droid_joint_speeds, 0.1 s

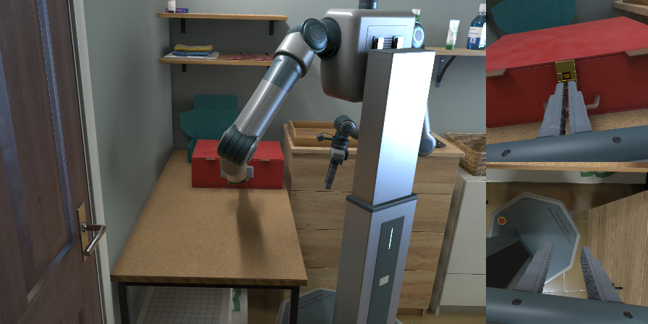R joints -11 18 -67 129 -9 -101 15, 171 -13 869, 14 8 -99, 76 -64 6, 44. L joints -21 47 -30 101 39 15 -9, 437 273 895, 82 -50 -27, -52 -86 0, 6. Torso joints 945. Base. Camera -1041 1154 1548, 80 -49 -34, -52 -86 2

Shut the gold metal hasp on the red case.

[0.00, 0.01, 0.00, 0.00, 0.00, 0.00, 0.00, 0.65, 0.02, -0.02, 0.00, 0.00, 0.00, -0.03, -0.01, 0.94, 0.000, 0.000, 0.000, 0.00]
